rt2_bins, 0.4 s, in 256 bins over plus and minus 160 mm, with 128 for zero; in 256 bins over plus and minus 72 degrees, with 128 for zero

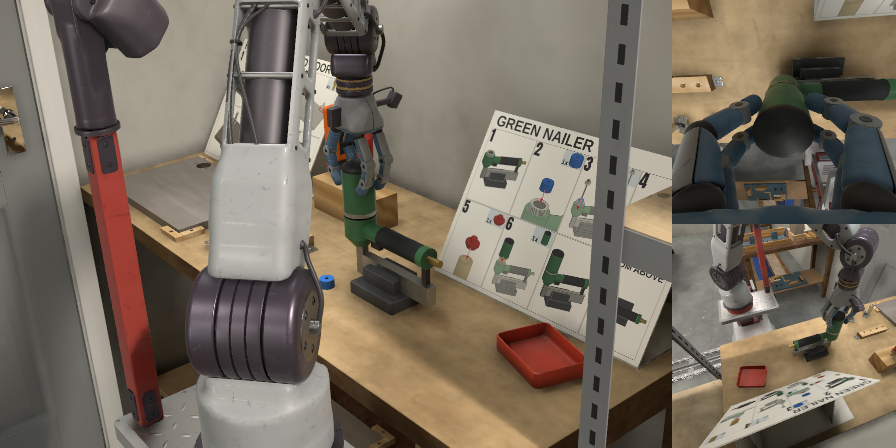R 716 364 192, 0 1 -100, -2 -100 -1, 43, tips 18 -29 146, 18 29 147, -18 30 146, -18 -31 147. Camera -124 -750 744, 53 74 -41, 80 -60 -6

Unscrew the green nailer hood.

0 128 128 128 128 128 131 208 128 140 124 128 110 122 128 111 123 128 147 122
